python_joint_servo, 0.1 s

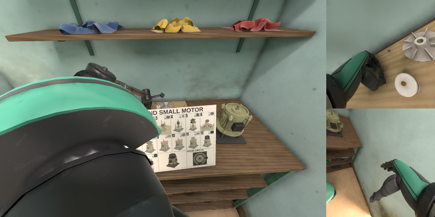R joints 114 105 -60 127 -72 100 -161, 259 -376 481, 0 0 -100, 99 14 0, 96, tips 15 -12 123, 21 106 124, 4 106 125, -13 107 122, -28 104 102. L joints 62 83 -105 67 52 -35 90, 344 727 8, 1 2 -100, -35 -94 -3, 5, tips 18 -32 107, 18 -61 108, 6 -43 74, -10 -40 66, -22 -39 60. Torso joints 415. Base. Head 57 39. Camera 50 72 586, 42 65 -63, 84 -55 -1
right.servo_j([1.991, 1.833, -1.039, 2.213, -1.257, 1.744, -2.814])
right.gripper.move(0.096)
right.move_thumb(0.015, -0.012, 0.123)
right.move_index(0.021, 0.106, 0.124)
right.move_middle(0.004, 0.106, 0.125)
right.move_ring(-0.013, 0.107, 0.122)
right.move_little(-0.028, 0.104, 0.102)
left.servo_j([1.089, 1.453, -1.826, 1.169, 0.905, -0.606, 1.565])
left.gripper.move(0.005)
left.move_thumb(0.018, -0.032, 0.107)
left.move_index(0.018, -0.061, 0.108)
left.move_middle(0.006, -0.043, 0.074)
left.move_ring(-0.010, -0.040, 0.066)
left.move_little(-0.022, -0.039, 0.060)
torso.move(0.415)
base.move(0.000, 0.000, 0.000)
head.move(0.993, 0.681)

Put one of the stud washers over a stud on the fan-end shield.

right.servo_j([1.991, 1.831, -1.039, 2.214, -1.258, 1.745, -2.812])
left.servo_j([1.078, 1.439, -1.830, 1.152, 0.905, -0.594, 1.575])
left.move_middle(0.005, -0.043, 0.074)
left.move_little(-0.021, -0.039, 0.060)
head.move(0.992, 0.681)
